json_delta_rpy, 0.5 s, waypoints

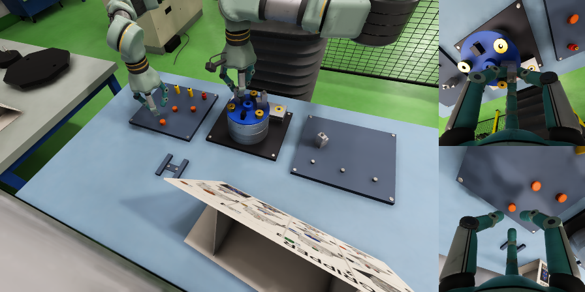R 530 -299 83, 0 0 -100, -16 99 0, 33, tips 0 -24 147, 21 12 147, -21 13 147. L 429 -41 142, 2 0 -100, 3 -100 0, 13, tips 0 15 146, 14 -7 145, -11 -6 145. Base. Camera 937 171 590, -52 -32 -79, -41 91 -10

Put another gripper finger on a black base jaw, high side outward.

{"right": {"position": {"x": -0.1, "y": -0.4, "z": -0.1}, "rotation": {"roll": -0.2, "pitch": 0.1, "yaw": -0.5}, "index": {"index_x": -0.1, "index_y": 0.0, "index_z": 0.0}, "middle": {"middle_x": 0.6, "middle_y": -0.4, "middle_z": 0.2}}, "left": {"position": {"x": 0.4, "y": -0.2, "z": 0.8}, "grip": 0.12, "thumb": {"thumb_x": 0.0, "thumb_y": 2.3, "thumb_z": 0.1}, "index": {"index_x": 1.7, "index_y": -1.3, "index_z": 0.1}, "middle": {"middle_x": -1.9, "middle_y": -1.0, "middle_z": 0.1}}, "base": {"forward": -0.4, "left": -0.5, "turn_left": 0.0}}
